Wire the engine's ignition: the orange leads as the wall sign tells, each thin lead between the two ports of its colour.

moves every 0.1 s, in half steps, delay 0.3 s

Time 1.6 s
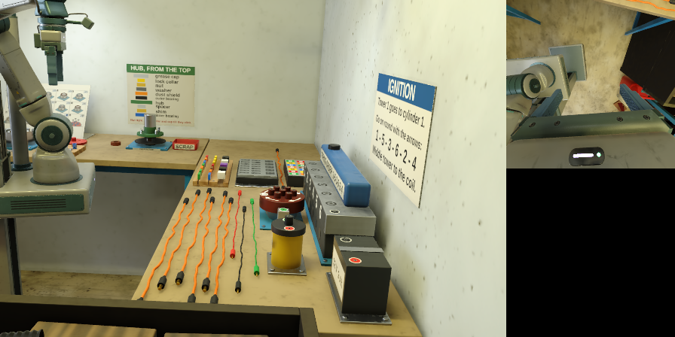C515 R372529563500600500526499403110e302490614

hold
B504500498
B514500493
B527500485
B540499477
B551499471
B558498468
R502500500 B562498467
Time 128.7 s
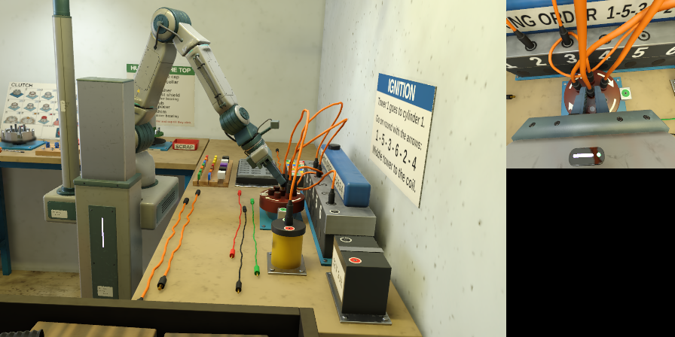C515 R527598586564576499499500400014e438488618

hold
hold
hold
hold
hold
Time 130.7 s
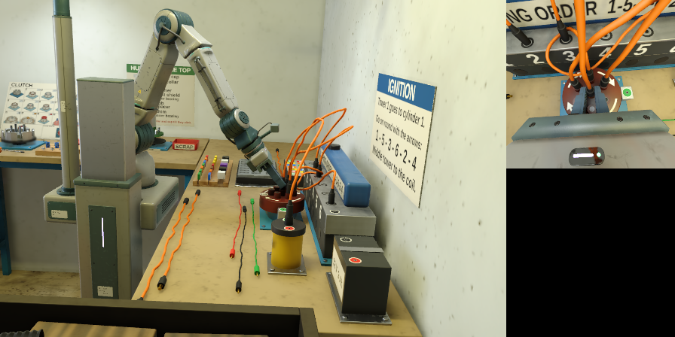C515 R527600586564577499499500400014e439489618

R498498500
hold
hold
hold
R496496501
R490490501
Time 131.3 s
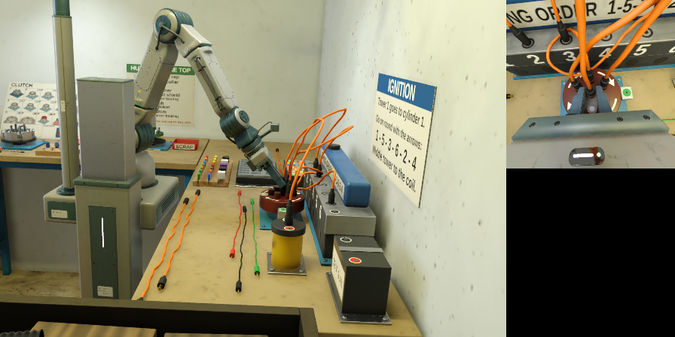C515 R527600586564577499499500400020e439489618

R482480501
R476474500500498500500
R461474496501494506500
R446482488500488512500
R436488475499482520500
R434492461498476525500
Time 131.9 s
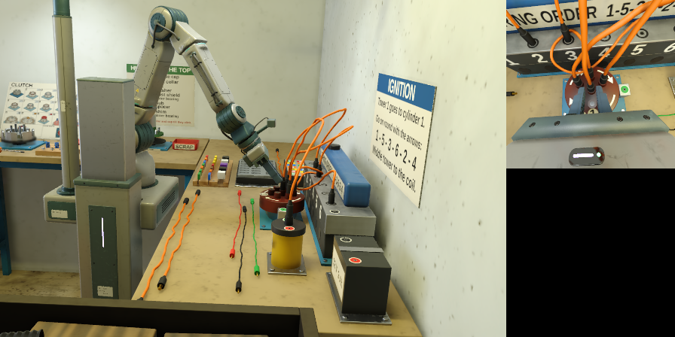C515 R523595586564577500500500400020e432486620

R436498451496474529500
R441504446494474529500
R449508443494474529500
R453508440492472527500
R456508438492472526500
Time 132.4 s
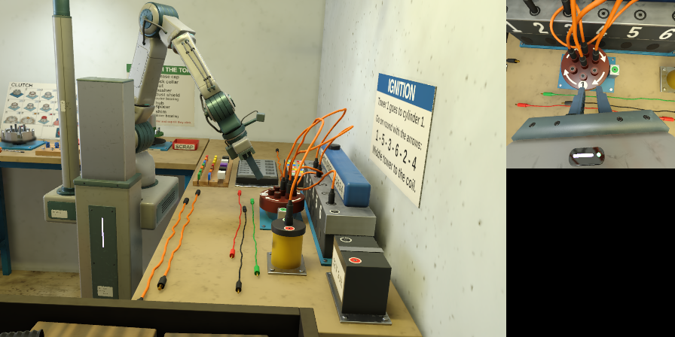C515 R506592577546588509520500402020e429485619

R457510440490474526500
R461512439488474526500
R462512437487474524500
R462512437485474524500
R462512435483474523500
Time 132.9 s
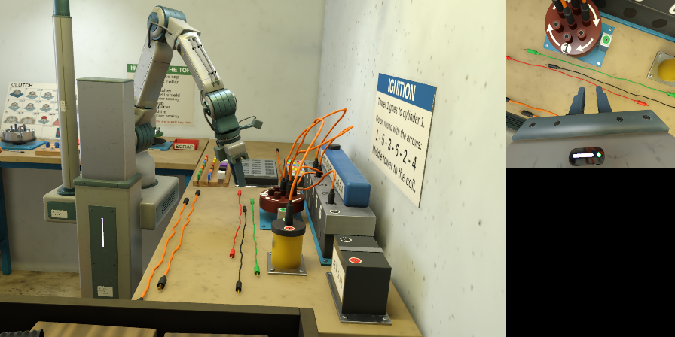C515 R493595561520597510543500410020e438489613

R464512437483474523500
R464514437483474521500
R464514437481474521500
R464512437481474519500
R464512437479474519500
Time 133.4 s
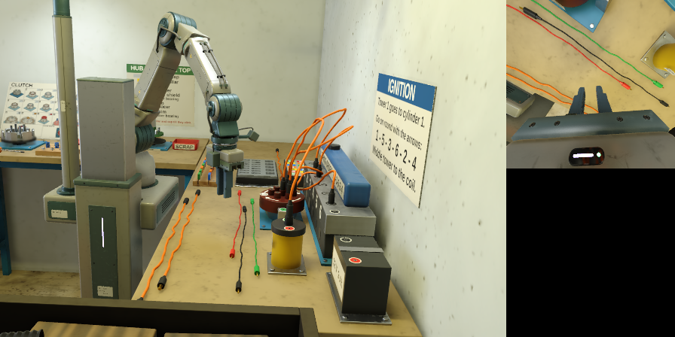C515 R484598545500600500562500422020e444493609

R464512435478474517500
R466514436478474515500
R466514436476474516500
R466514438476474516500
R469514440476474514500
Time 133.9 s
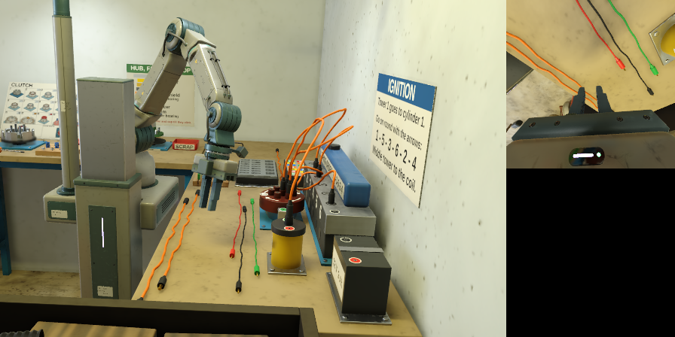C515 R474602526484596478581500441020e451497606

R469514440473474512500
R469516442473474510500
R473518443473474508500
R473520443473474508500
R476522447475474508500
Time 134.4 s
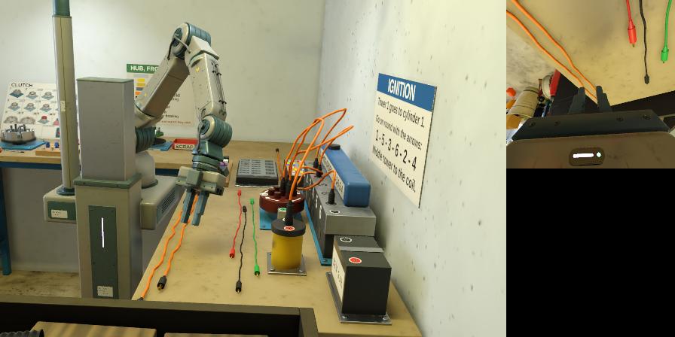C515 R465606510480586452593500462020e456502604

R481522452477476506500
R486520462478480503500
R492518471482484501500
R495514481486488500500
R496512486490492501500
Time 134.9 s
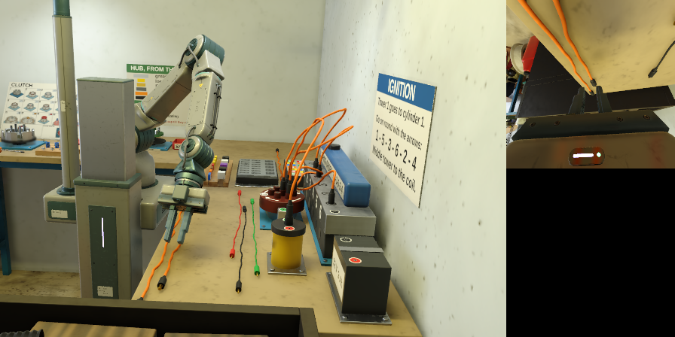C515 R459611496489571431599501485020e468513603

R499506494494494501500
hold
hold
hold
R500500500
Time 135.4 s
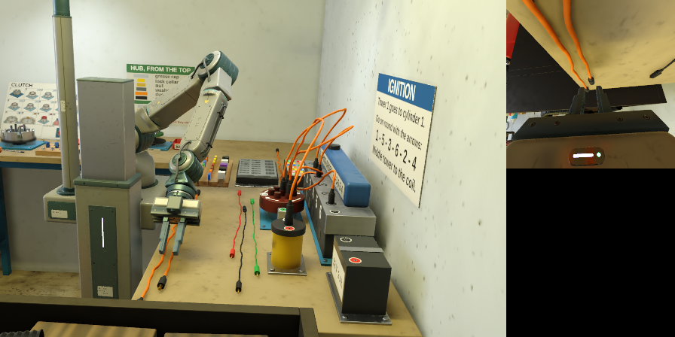C515 R458614492495564424600500494020e475520603

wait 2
R500508486500498500500
R500516472500496500500
R497526456500494500500
R497530450500494500500
R497526454500494500500
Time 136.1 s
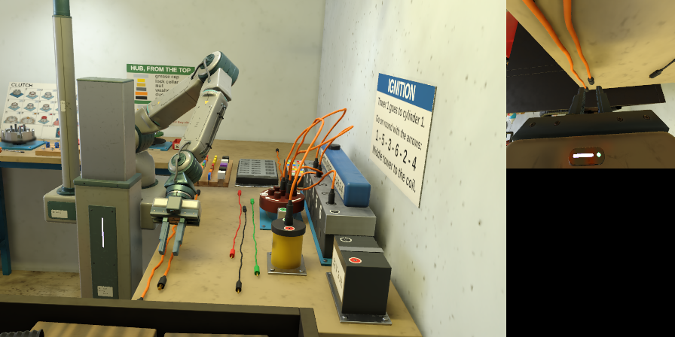C515 R458615490496564423600500495020e475521600

R499520464
R500518476500498500500
R499520482
R498516488
R501510494
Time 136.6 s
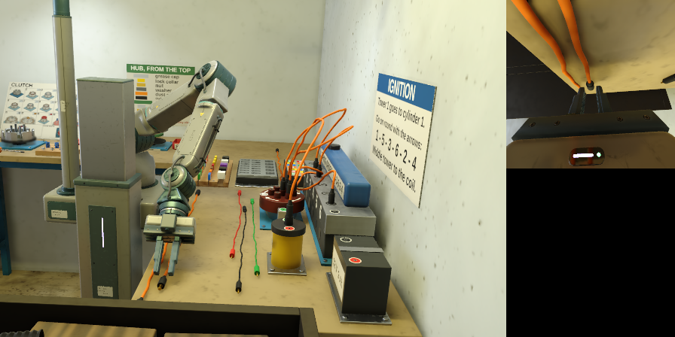C515 R458622479499564423600500499020e474528589

hold
hold
hold
R502504500500500500480
hold
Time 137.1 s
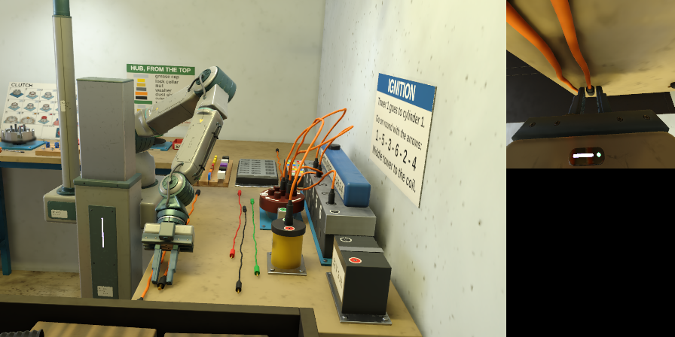C515 R457625476499564423600500499020e474530587

R500504500
hold
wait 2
R503486504506504501500
R507466507512508500500
R515444518520514499500
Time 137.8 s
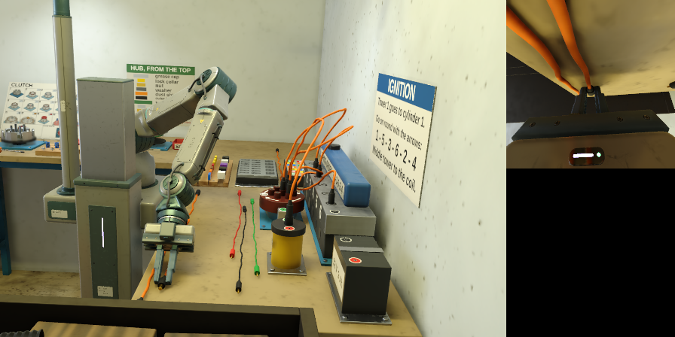C515 R458625476500564423600500499014e474530587

R527434528526518496500
R538430535528522496500
R542434540530522496500e424442495
R548442547532524495500e449464500
R550448551531524493500e467480499
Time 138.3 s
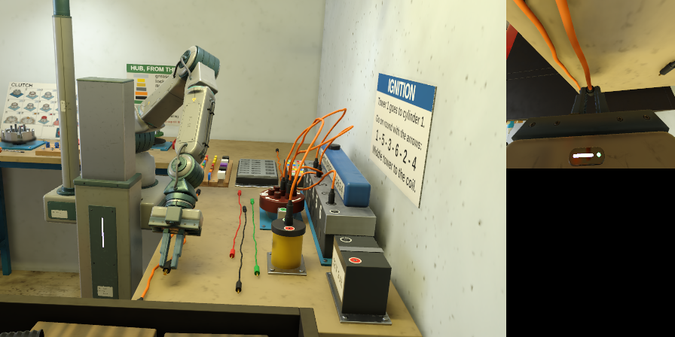C515 R462613481492575435599500488014e454509586

R550452551531524491500e480490499
R552456551531522489500
R554460553530522487500
R555460554530524487500
R555462554528524488500
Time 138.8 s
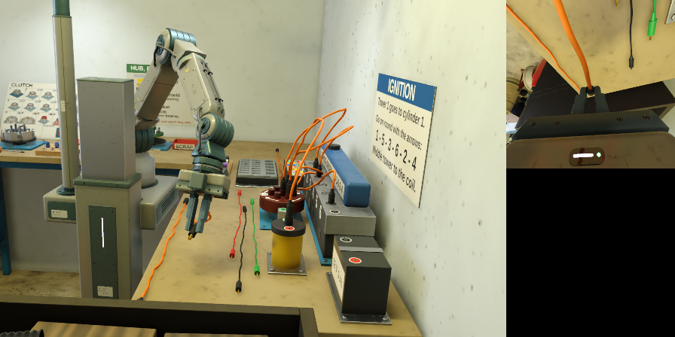C515 R475598494486591460594500467014e446504586

R557464554528524486500
R557468556528524484500
R557470556528524482500
R559472556526522482500
R561472558523522480500
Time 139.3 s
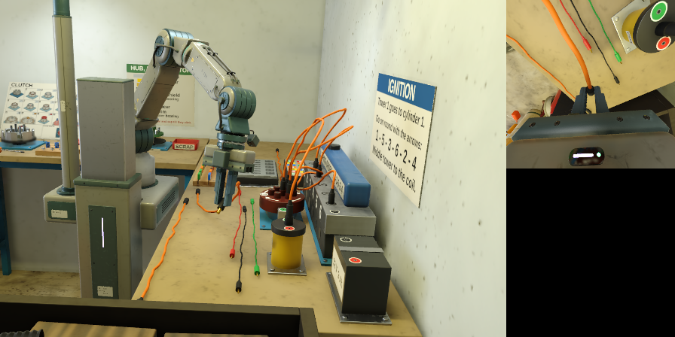C515 R489588507491599485586500449014e446504585

R564476559523524478500
R564478559523524478500
R565484559523524476500
R572488560521524477500
R576492561520522475500
